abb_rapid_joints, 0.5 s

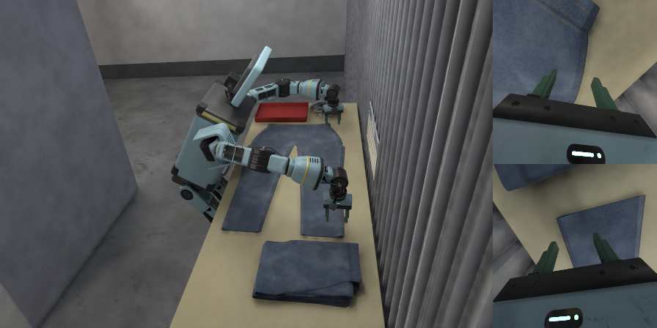R joints -43 142 45 53 122 -73 -85, 640 -444 73, 0 -1 -100, -100 1 0, 66. L joints 120 49 -93 63 91 -88 -61, 618 441 73, 0 1 -100, 96 27 0, 66. Torso joints 364. Base. Camera 602 -1627 1127, -22 81 -54, 97 20 -10
T_ROB_R: MoveAbsJ [-42.6,141.8,45.1,53.3,122.1,-72.8,-84.8], vmax, fine, tool0;
T_ROB_R: g_MoveTo 66.0;
T_ROB_L: MoveAbsJ [120.3,48.9,-93.0,62.7,91.1,-87.8,-60.7], vmax, fine, tool0;
T_ROB_L: g_MoveTo 66.0;
Set_torso [364.2];
Set_base [0.0,0.0,0.0];

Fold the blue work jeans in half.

T_ROB_R: MoveAbsJ [-50.5,146.6,46.9,45.3,123.5,-70.2,-86.7], vmax, fine, tool0;
T_ROB_L: MoveAbsJ [115.2,48.0,-92.4,58.9,90.0,-83.2,-60.8], vmax, fine, tool0;
Set_base [-0.1,0.0,0.0];
